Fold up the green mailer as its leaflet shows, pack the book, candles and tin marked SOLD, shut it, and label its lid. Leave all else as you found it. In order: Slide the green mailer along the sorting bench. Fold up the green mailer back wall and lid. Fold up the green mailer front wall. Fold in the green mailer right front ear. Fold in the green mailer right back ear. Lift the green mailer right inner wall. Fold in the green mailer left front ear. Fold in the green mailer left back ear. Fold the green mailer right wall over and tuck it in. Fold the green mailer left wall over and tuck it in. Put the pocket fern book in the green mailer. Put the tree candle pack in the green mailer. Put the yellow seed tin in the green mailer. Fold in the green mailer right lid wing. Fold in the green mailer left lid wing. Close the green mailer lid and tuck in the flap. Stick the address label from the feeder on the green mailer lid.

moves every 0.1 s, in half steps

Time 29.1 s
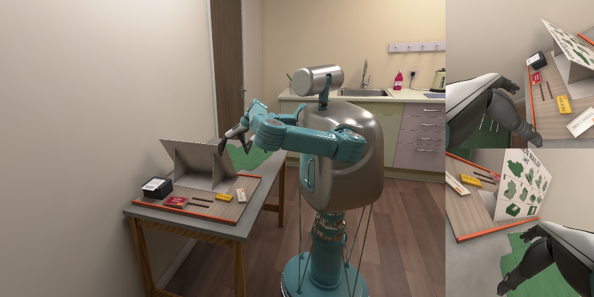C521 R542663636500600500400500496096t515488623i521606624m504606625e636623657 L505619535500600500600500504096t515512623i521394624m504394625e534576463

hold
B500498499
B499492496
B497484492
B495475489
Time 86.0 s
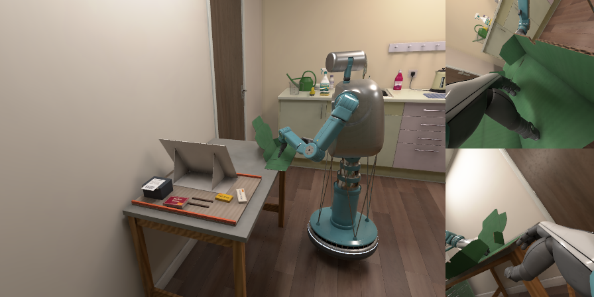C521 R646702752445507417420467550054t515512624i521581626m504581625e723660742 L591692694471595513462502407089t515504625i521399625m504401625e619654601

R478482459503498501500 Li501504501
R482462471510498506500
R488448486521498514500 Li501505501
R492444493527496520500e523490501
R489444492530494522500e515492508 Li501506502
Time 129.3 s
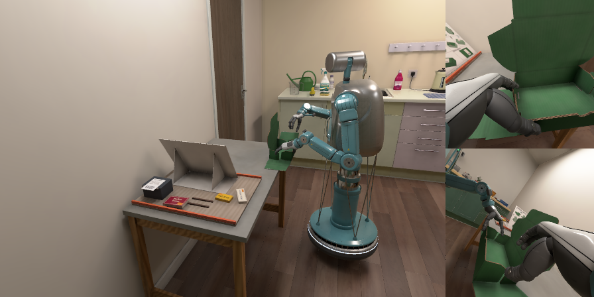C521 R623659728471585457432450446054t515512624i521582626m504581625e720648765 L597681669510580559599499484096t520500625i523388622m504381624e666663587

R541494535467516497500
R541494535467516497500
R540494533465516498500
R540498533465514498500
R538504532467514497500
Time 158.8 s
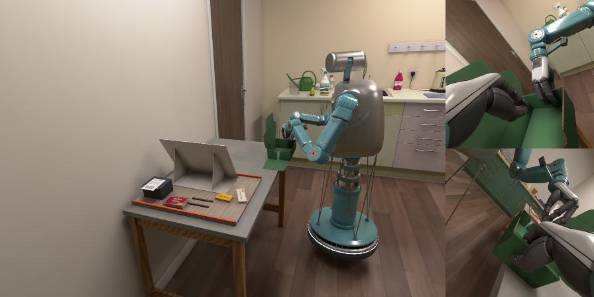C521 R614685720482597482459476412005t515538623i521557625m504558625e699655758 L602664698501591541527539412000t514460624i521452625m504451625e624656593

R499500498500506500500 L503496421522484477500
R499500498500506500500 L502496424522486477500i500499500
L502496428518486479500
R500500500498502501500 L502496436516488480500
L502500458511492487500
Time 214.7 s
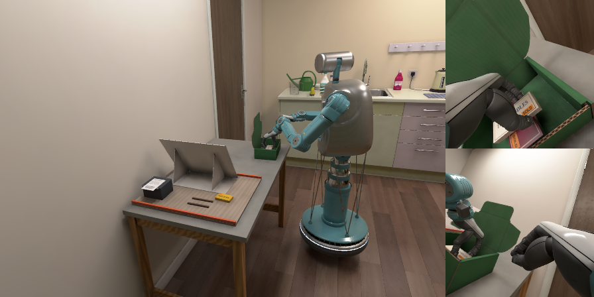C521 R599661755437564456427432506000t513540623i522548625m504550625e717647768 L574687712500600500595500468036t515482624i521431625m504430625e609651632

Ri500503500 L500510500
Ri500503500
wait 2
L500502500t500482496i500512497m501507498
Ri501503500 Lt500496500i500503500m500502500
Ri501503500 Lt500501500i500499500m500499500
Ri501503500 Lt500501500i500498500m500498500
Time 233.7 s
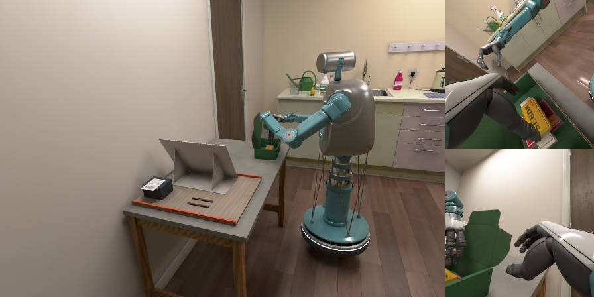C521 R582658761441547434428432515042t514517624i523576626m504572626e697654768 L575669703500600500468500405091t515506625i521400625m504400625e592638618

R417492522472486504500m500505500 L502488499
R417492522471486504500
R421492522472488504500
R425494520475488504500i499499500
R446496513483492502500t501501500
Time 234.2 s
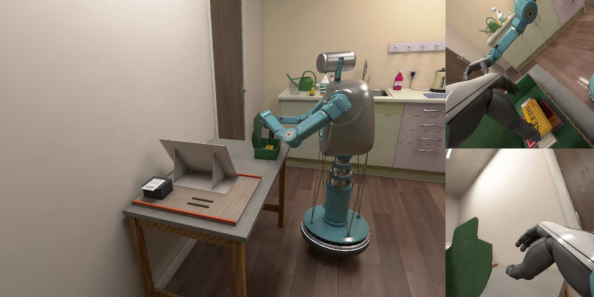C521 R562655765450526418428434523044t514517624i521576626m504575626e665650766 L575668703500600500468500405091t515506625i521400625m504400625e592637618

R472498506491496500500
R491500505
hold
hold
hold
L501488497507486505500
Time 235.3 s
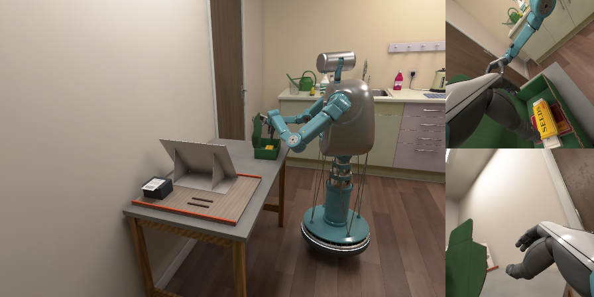C521 R559655766451525417428435524043t515518624i521576626m504575626e659647766 L575660702488598514494513401091t515506625i521400625m504400625e596642608

L499470494519470510500
L499470494519468510500
L501470493517468511500
L501472493517470511500
L500474496519470510500
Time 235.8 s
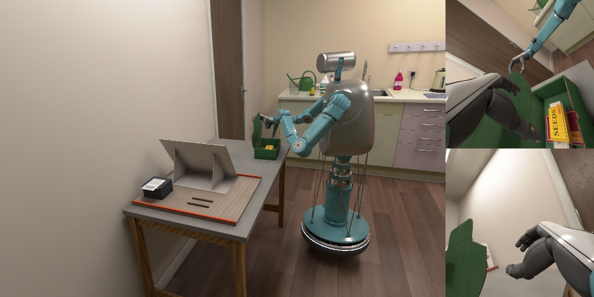C521 R559655766451525417428435524043t515518624i521576626m504575626e659647766 L574652700473593525520531407091t515506625i521400625m504400625e603648604

L500478496519468510500
L501480493517468511500
L500482491517468511500
L498486492517468511500
L498488492517470511500
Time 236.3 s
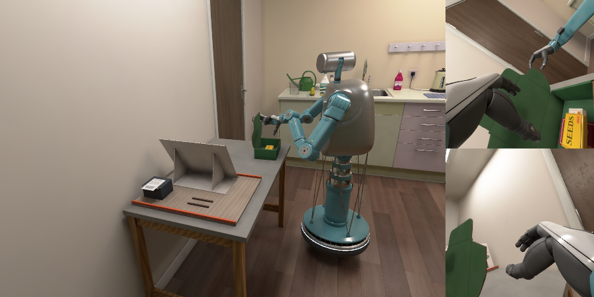C521 R559655766451525417428435524043t515518624i521576626m504575626e659647766 L573646699456585530542548423091t515506625i521400625m504400625e615656606

L497490490517470511500
L494494485517468511500
L491502480518468513500
L488512477518468513500e564522497
L486526474517468511500e550514487
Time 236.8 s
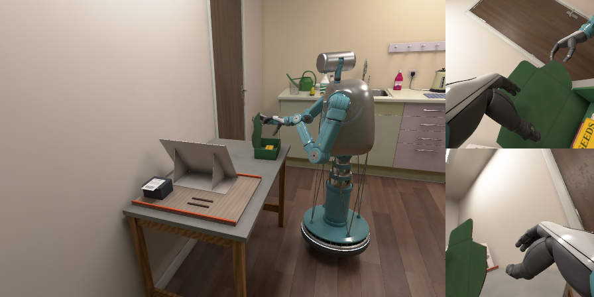C521 R559655766451525417428435524043t515518624i521576626m504575626e659647766 L571646694440575528555565447091t515506625i521400625m504400625e631663608

L485534472517468511500e544510485
L483536473517470511500e538508486
L488532477515474510500e529504491
L491520484508482507500e516502496
L495510491504490503500
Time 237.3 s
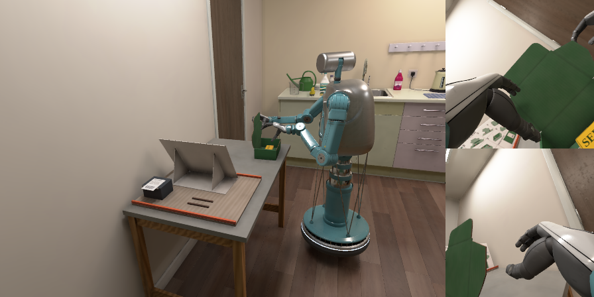C521 R559655766451525417428435524043t515518624i521576626m504575626e659647766 L567653688428566522559575469091t515506625i521400625m504400625e639665605

hold
hold
hold
Re503494510
Re507490517
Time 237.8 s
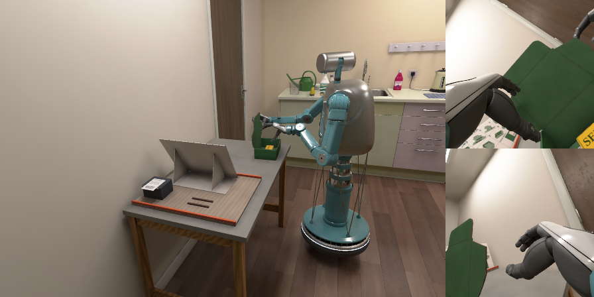C521 R559655765451525417428435524043t515518624i521576626m504575626e659647767 L567654687427565520559575472091t515506625i521400625m504400625e640665605

Re507488521
Re506490520
Re505490518
hold
hold
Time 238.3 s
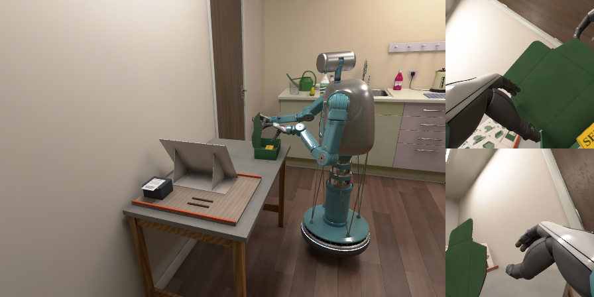C521 R559655766451525417428435524043t515518624i521576626m504575626e661644771 L567654687427565520559575472091t515506625i521400625m504400625e640665605

hold
Lt500504499i500496500m500496500
Lt500509497i500491497m500491498
Lt500514494i500487494m500486495
Lt500516492i500484491m500484492
Lt501518489i500486490m500486490
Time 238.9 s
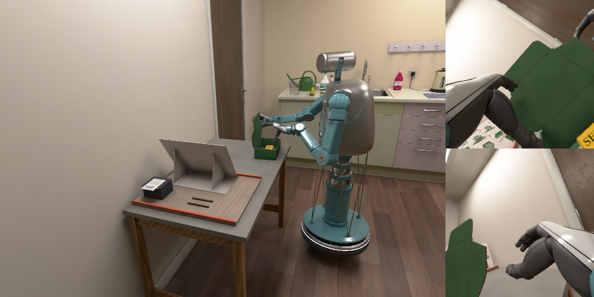C521 R559655766451525417428435524043t515518624i521576626m504575626e661644771 L567654687427565520559575472096t515522618i521384618m504384619e640665605

Lt500517487i500487490m500488490
Lt499510491i500488490m500489491
Lt500505495m500491493
Lt500502498m500495497
R496500497 L494510501501500502500i500499499m500498499
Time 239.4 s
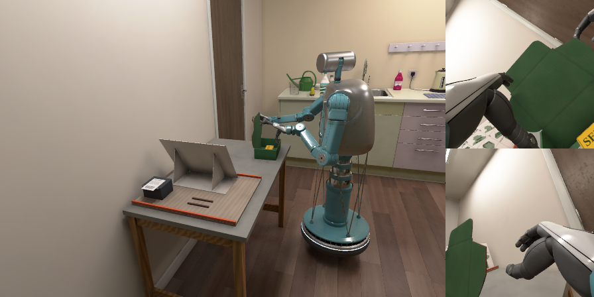C521 R559655766451525417428435524043t515518624i521576626m504575626e661644771 L567654687427565520559575472096t515536607i521370607m504370608e640665605

R488500491 L472536508503500505500
R483500486e483504484 L460564510505500509500t500500499
R487500489e488506486 L467578506504500512500
L483578502504500512500
L490564503504500512500
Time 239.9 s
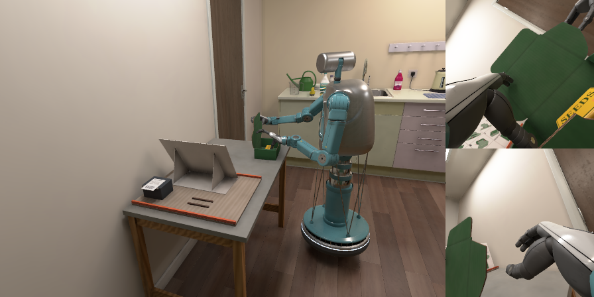C521 R557655763451525417428435524043t515518624i521576626m504575626e658645769 L560671689421557522552581475096t515536606i521370607m504370608e640665605

R501500502 L489550506504500512500
L491538505
L494530501
L496526500
R499500494497498499500 L496526500
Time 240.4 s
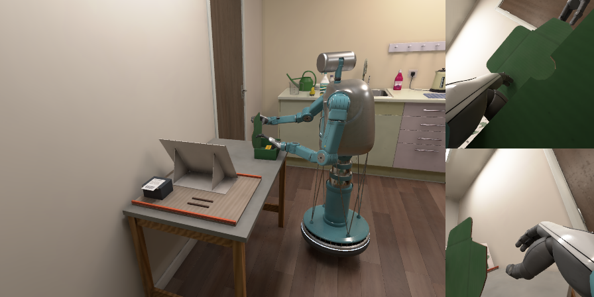C521 R557655763451525417428435524043t515518624i521576626m504575626e658645769 L558678690419554523549584476096t514535606i521370607m504370608e639665606

R493502474496496497500 L495526498
R488504457496494493500
R497506452494494489500 Lt503503500
R507504458493492488500 L494522497501500506500
R514504467492492486500 Lt503504499
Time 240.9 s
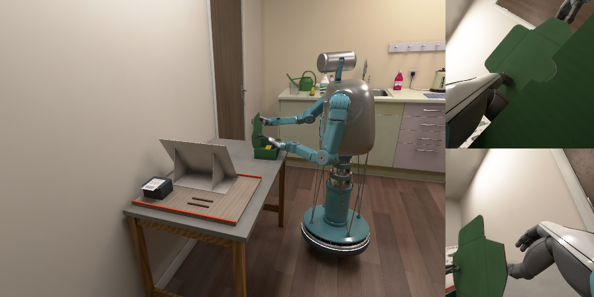C521 R558655753458524413422442522043t515518624i521576626m504575626e661648767 L558678690421557523551582475096t513534608i521370607m504370608e640665607

R518504474494492485500 L494522497
R522506477495492487500 Lt503504498
R522504477495490487500 Lt505504497
R518506470494488485500 L494524497t507505496
R512504464493486483500e510494515 Lt505505496
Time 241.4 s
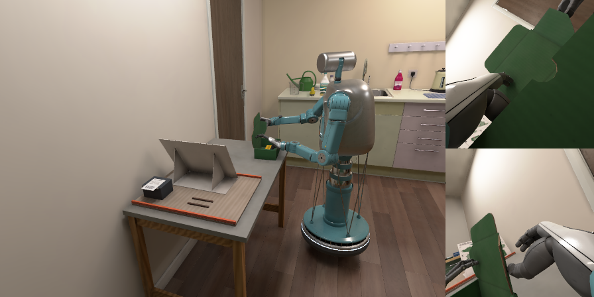C521 R564656746469525408413454517040t514520624i521576626m504575626e667649770 L558678690421556523551582474096t514535608i521370607m504370608e640665607

R505506454493486483500e501492511 Lt504505496
R494506451493488483500t502497501
R482504450497490486500t502496501 Lt503505495
R476504456498494488500 Lt503506495
R484502475t502497500
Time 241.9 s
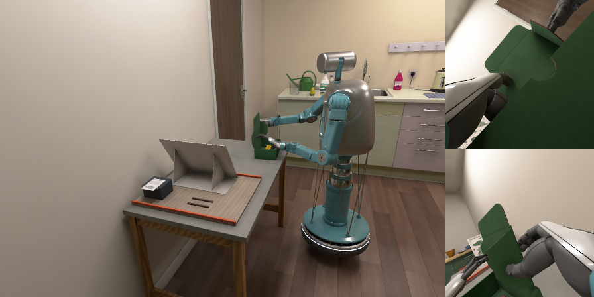C521 R563657734481524405406467510043t515518625i521576626m504575626e664647770 L558678690421556523551582474096t514535607i521370607m504369608e640665607

Lt503507495
hold
Rt502500500 Lt504507494m500500499
R495502498t501503500i500495500m500497500 Lt504507494
R487502493500502500500t500505500i500493500m500495500 Lt504508494
R481502485500504500500i500493500m500495500
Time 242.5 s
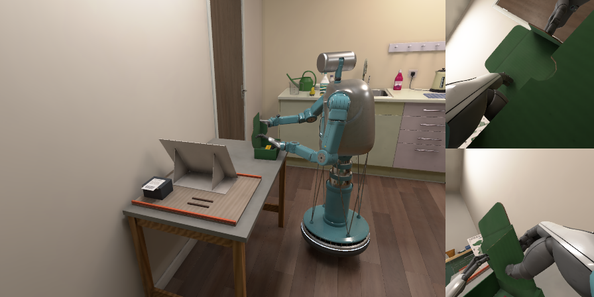C521 R563657733481524405406467511042t516517624i521573626m504574626e663647770 L558678690421556523551582474096t514535606i521370607m504370607e640665607

R477502483500506500500t499500500i500493500m500494500 Lt505508493m500500501
R477500483500508500500i500493500m500495500 Lt505508493
R482502483500510500500i500493500m500494500
R484502483500510500500i500493500m500494500 Lt505509493
R486502483500510500500i500493500m500494500
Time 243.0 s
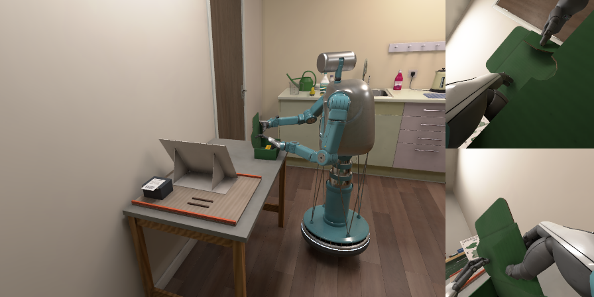C521 R557657728474525407407467517032t515516625i521561626m504564626e662648767 L558678690421556523551582474096t515536606i521370607m504370608e639665607

R487502484500510500500i500492500m500494500 Lt505509492
R493502490500508500500i500492499m500494500 Lt505509492
R494502497i500493499m500494500
Ri500497499m500494500
Rm500494500
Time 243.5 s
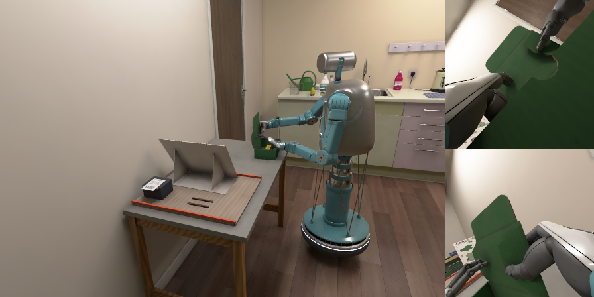C521 R556657726469525408408467522023t514516625i521553626m504555626e663650766 L557678690420556523550582474096t515536605i521370607m504370608e639665607

Rt501508499i500496499m500499499 Lt504510492
Rt501515498i499492497m500498498
Rt502521496i499487495m500497497
Rt502519496i499486494
Rt501510498i499488495 Lt505510491
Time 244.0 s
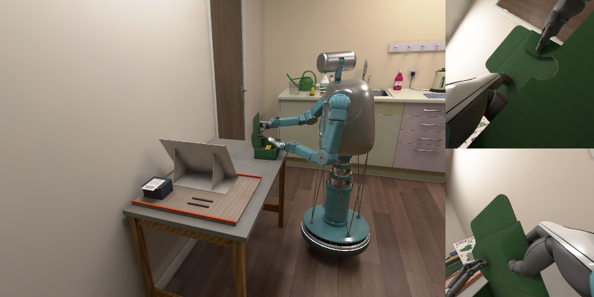C521 R556657726469525408408467522009t516526623i522550625m504550623e663650766 L557678690420556523550583475096t515537605i521370607m504370608e639665607

Rt500511497i498487494
Rt500510498i497489495
R503500505t500504499i498496498 Lm500499499
R506500511t500501500i500501500m500501500
R508500514t500499500i500501500m500502500 Lt504510491m499498499
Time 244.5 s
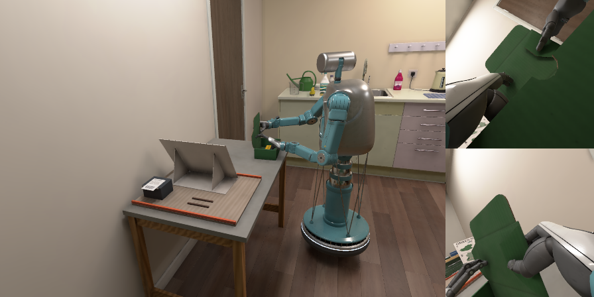C521 R556657727469525408408467522009t516526624i523551625m504550623e664650766 L557678690420555523550583475096t515537605i521370607m505371608e639665607

R508502519t500498500i501501500m500503500
R511502526t500498499i500501499m500503500
R515502537t499496500i500502499m500505501e515494519 Lm499497500
R520502550t499490500i499515499m500513501e518490525
R524502562t498484500i498523498m500519502
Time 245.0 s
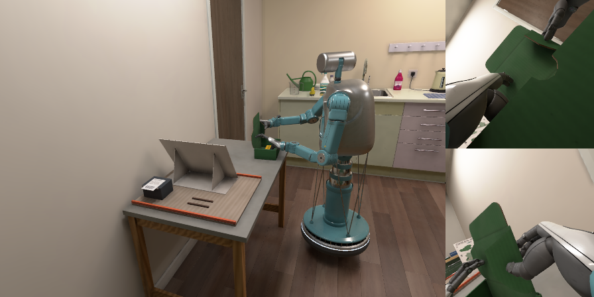C521 R560657735469525408408467522024t516519624i524560626m504557623e667648770 L557678690420555523550583474096t515537605i521370607m504369608e639665607

R527502567t499483500i497528497m500522502
R527502567t499492500i498515499m500516501
R517502545t500500501i499504500m500510500
R505502518t500504500i499498501m500505500 Lt503510490m500500499
Rt500505500
